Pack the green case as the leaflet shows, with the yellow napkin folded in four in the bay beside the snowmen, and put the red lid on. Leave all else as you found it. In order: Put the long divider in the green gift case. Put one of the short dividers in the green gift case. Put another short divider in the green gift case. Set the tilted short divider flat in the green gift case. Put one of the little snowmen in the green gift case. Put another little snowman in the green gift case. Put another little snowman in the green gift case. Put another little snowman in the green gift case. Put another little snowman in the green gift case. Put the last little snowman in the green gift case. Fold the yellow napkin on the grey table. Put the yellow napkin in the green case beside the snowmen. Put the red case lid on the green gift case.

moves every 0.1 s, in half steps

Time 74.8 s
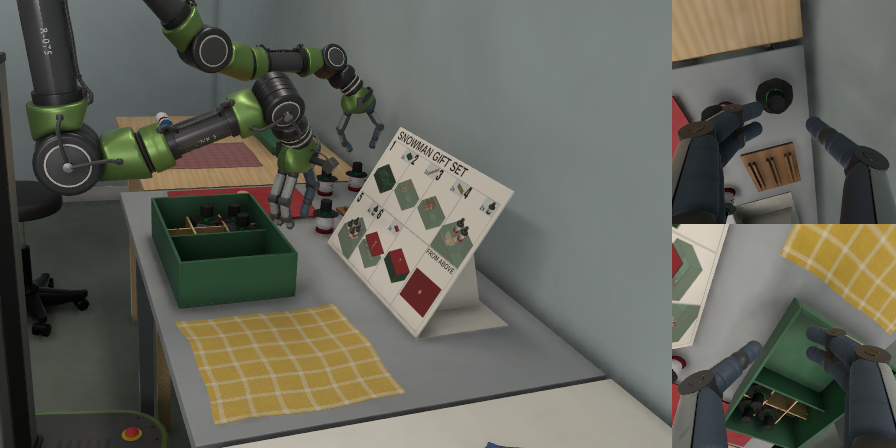C521 R490620564500600500447501415045t500468645i512531647m488530646e401588523 L526626717514599502598486510045t500532646i512470647m488470647e429563666

hold
hold
L498522500
L498544500
L498564500
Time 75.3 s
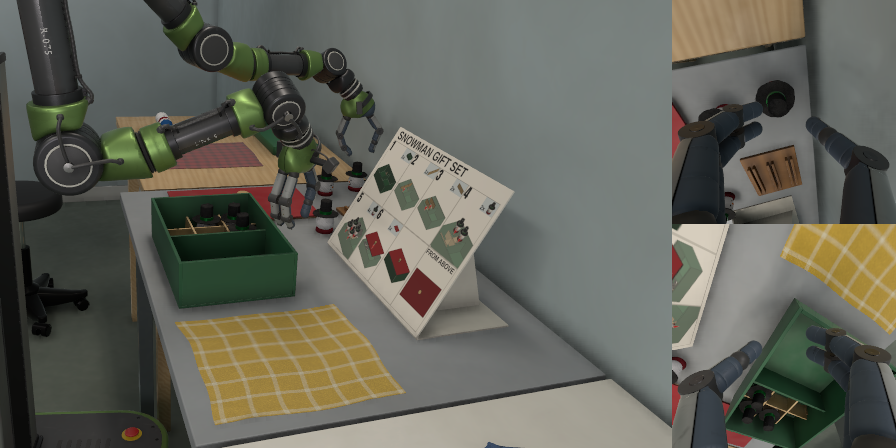C521 R490620564500600500447500415045t500468645i512531647m488530646e401588523 L526630717514599502599486510045t500532646i512470647m488470647e430563666

L498566500500500500500t500495500i500505500m500505500
L498556500t500488500i500513500m500513500
L496542498t500487500
L496524498t500487500i500513500m500513500
Lt500496499i500503499m500503499
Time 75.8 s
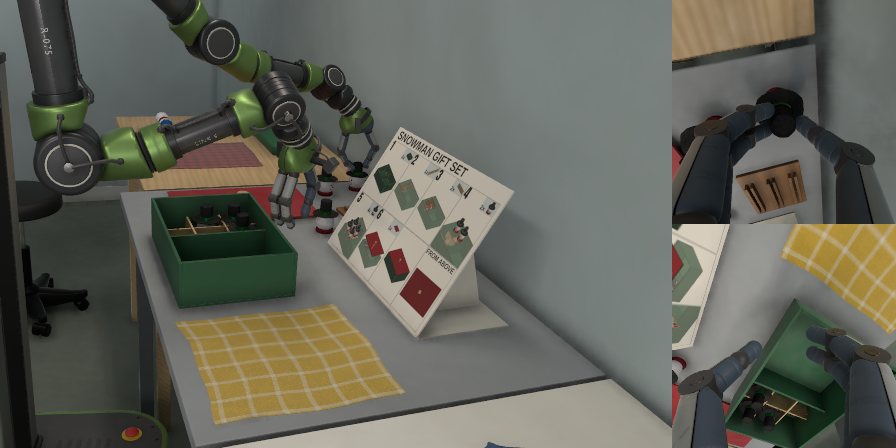C521 R490620564500600500447500415045t500468645i512531647m488530646e401588523 L526640718514599501599486510020t500519646i512483647m488482647e433559669

Lt500494497i500504498m500505498
Lt500491496i500506497m500507497
hold
hold
L500470498
L498440496
